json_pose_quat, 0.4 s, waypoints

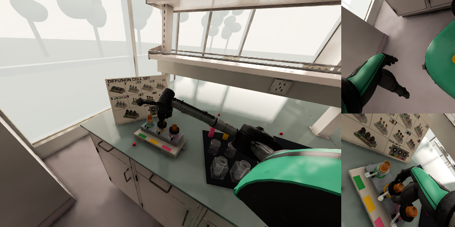R 554 -284 963, 0 0 -100, 87 -50 0, 44, tips 13 16 124, 24 75 125, 6 76 125, -9 40 57, -21 41 52. L 131 312 419, -13 16 -98, -99 7 14, 96, tips 15 12 123, 21 -106 124, 4 -106 125, -13 -107 122, -28 -104 102. Base. Head -32 28. Camera 121 -48 1343, 70 -47 -54, -53 -85 5
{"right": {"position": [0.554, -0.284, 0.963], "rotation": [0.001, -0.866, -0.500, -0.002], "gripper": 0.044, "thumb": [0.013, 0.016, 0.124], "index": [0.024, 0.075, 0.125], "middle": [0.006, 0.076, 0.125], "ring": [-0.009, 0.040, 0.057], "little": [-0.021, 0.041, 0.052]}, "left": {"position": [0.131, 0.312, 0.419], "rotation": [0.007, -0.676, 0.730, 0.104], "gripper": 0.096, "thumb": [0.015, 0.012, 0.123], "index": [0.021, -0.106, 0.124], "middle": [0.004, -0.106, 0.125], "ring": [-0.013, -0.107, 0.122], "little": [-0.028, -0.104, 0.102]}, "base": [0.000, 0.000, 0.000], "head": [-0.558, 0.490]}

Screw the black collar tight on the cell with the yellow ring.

{"right": {"position": [0.555, -0.285, 0.962], "rotation": [-0.004, -0.952, -0.306, -0.002], "gripper": 0.029, "thumb": [0.019, 0.035, 0.121], "index": [0.023, 0.068, 0.124], "middle": [0.006, 0.067, 0.123], "ring": [-0.010, 0.043, 0.056], "little": [-0.022, 0.042, 0.051]}}
